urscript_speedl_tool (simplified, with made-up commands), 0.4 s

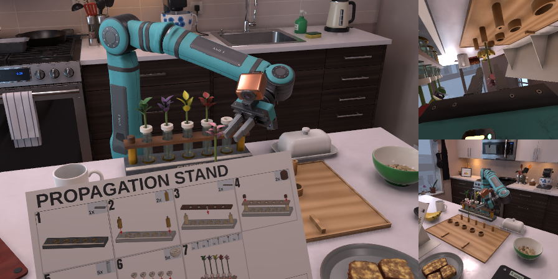R 58 451 1002, -61 43 -67, 74 0 -68, 24. Camera 582, 0 42 91, 100 1 0

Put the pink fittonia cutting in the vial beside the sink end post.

speedl(in_tool([-0.005, 0.000, 0.013, 0.00, 0.00, 0.00]), a=5)
rq_move(200)
